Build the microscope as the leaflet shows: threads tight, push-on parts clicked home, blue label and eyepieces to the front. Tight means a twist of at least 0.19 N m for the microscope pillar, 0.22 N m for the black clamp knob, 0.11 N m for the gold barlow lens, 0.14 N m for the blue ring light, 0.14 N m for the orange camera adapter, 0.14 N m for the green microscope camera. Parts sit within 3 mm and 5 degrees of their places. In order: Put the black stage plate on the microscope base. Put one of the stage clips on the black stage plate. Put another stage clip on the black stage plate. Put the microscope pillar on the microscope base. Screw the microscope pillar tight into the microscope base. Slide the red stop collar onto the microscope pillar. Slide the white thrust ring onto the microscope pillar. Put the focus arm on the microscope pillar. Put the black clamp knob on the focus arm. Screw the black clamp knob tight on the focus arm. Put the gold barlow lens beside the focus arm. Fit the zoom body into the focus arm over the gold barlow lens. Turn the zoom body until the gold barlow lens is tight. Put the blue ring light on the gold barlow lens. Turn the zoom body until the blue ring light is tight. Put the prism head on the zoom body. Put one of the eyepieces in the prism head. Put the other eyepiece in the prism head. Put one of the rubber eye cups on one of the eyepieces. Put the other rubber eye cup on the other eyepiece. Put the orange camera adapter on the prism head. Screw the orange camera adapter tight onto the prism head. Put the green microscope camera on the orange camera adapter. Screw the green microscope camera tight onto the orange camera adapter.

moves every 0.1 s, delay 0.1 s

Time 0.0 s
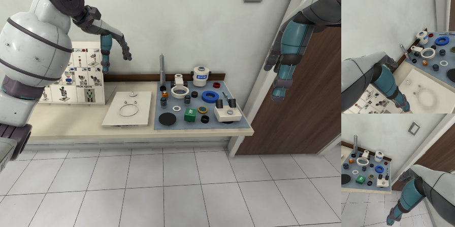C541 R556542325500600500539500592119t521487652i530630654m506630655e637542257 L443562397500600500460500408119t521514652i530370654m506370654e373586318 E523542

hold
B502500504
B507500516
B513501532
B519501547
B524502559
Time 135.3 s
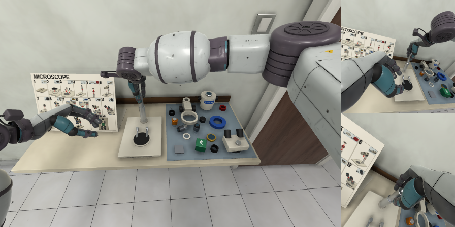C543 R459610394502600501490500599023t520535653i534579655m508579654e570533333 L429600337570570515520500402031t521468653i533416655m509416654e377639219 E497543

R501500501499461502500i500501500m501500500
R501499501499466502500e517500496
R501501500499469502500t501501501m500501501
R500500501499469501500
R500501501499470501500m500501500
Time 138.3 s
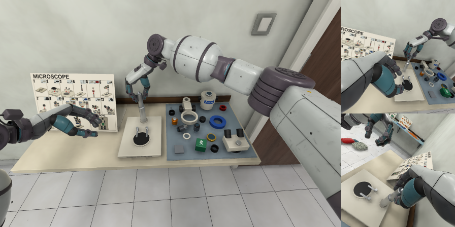C543 R459610394501600500400501491014t519541653i535576655m509574654e571557332 L429599337570570515520500402031t521468653i533416655m509416654e377639219 E497543

R500500500501535501500t507530489
R500500500501534501500e517487497
R499500500501533501500e510503497
R499501500501530501500e504519497
R499500500500519500500e499519498
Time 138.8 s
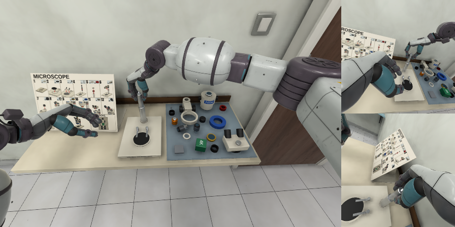C543 R459610394500600500416500554012t518541653i535574655m508573653e583552330 L429599337570570515520500402031t521468653i533416655m509416654e377639219 E497543

R499501500500507500500e497514499
Rt509530488i495482493m500490495
hold
hold
R499501501500506499500
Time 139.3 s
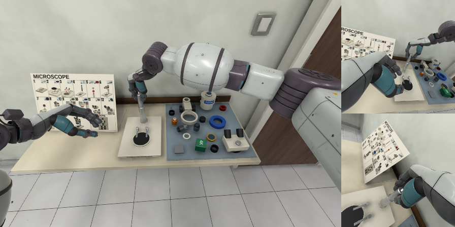C543 R459610394500600500426500567012t519541653i535575655m508572653e583558329 L429599337570570515520500402031t521468653i533416655m509416654e377639219 E497543

R499501500500514500500
R499501500500525500500
R499501500500534499500
R498501499500539499500
R498501499500539499500e473499506
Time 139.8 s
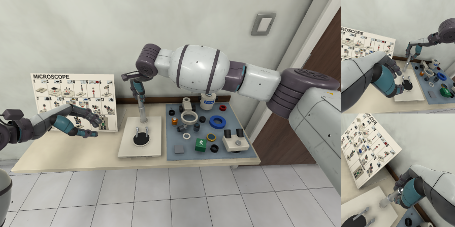C543 R459610394499600500453500588012t519541653i535575655m508572653e580558330 L429599337570570515520500402031t521468653i533416655m509416654e377639219 E497543

R498501500500526499500
R498501500500511499500
Rt510531489i496481493m500491496
hold
hold
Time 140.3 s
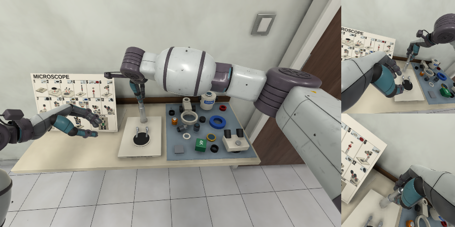C543 R459610394499600500490500600012t519541653i535575655m508572653e573558331 L429600337570570515520500402031t521468653i533416655m509416654e377639219 E497543

R498501500500506499500
R498501500500513499500
R498501500499525500500e475500504
R498501500499536500500
R498501499500541499500
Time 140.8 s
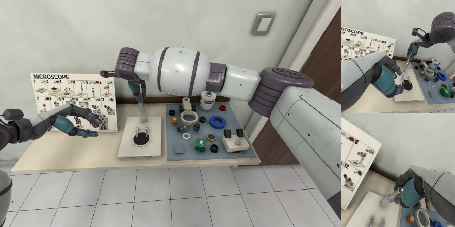C543 R459610393499600500511500599012t519541653i535575655m509573654e567558332 L429599337569570515520500402031t521468653i533416655m509416654e377639219 E497543

R498501499500539499500e456497503
R499501499499525499500t512530488i496480492e471487503
R500501499499510499500
Rt515530489m499488495
hold
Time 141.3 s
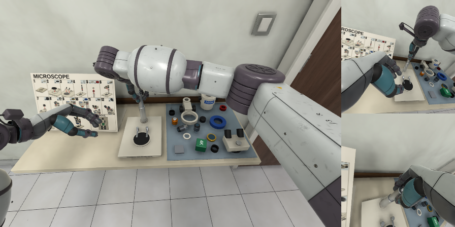C543 R459610393499600501559500581011t516542653i536574655m509574654e553557334 L429600337570570515520500402031t521468653i533416655m509416654e377639219 E497543

R500500500
hold
Rt512523492i495485494m500491496
R500500500500499499500t504508498i498495498m500497499
R500500500500496499500t500499500i500501500m500501500
